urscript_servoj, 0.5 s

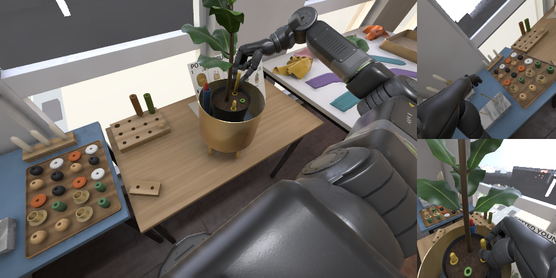R joints 22 80 -9 83 127 -75 -21, 415 -431 339, -13 55 -82, 91 39 12, 1, tips 15 34 125, 16 57 126, 7 44 69, -10 40 62, -22 40 56. L joints 101 97 -87 121 89 -65 11, 371 402 339, 0 0 -100, -97 26 0, 96, tips 14 31 112, 21 -124 112, 4 -125 113, -13 -125 110, -29 -121 89. Torso joints 315. Base. Head -36 52. Camera 63 -45 678, 48 -36 -80, -59 -81 1
servoj([0.3906, 1.3942, -0.1555, 1.4563, 2.2114, -1.3033, -0.3588]) # right
rq_move(252) # right
set_thumb([0.015, 0.034, 0.125]) # right
set_index([0.016, 0.057, 0.126]) # right
set_middle([0.007, 0.044, 0.069]) # right
set_ring([-0.010, 0.040, 0.062]) # right
set_little([-0.022, 0.040, 0.056]) # right
servoj([1.7642, 1.6889, -1.5165, 2.1150, 1.5563, -1.1369, 0.1917]) # left
rq_move(0) # left
set_thumb([0.014, 0.031, 0.112]) # left
set_index([0.021, -0.124, 0.112]) # left
set_middle([0.004, -0.125, 0.113]) # left
set_ring([-0.013, -0.125, 0.110]) # left
set_little([-0.029, -0.121, 0.089]) # left
set_torso([0.315])
set_base([0.000, 0.000, 0.0000])
set_head([-0.6290, 0.9036])

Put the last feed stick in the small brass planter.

servoj([0.5012, 1.3501, -0.2231, 1.4128, 2.1507, -1.3644, -0.2408]) # right
rq_move(254) # right
set_thumb([0.015, 0.041, 0.123]) # right
set_index([0.017, 0.052, 0.124]) # right
set_middle([0.007, 0.044, 0.070]) # right
set_little([-0.021, 0.040, 0.056]) # right
servoj([1.7631, 1.6889, -1.5178, 2.1149, 1.5555, -1.1350, 0.1916]) # left
set_thumb([0.015, 0.031, 0.112]) # left
set_index([0.021, -0.124, 0.111]) # left
set_little([-0.029, -0.121, 0.088]) # left
set_base([0.000, 0.000, -0.0002])
set_head([-0.6274, 0.9035])
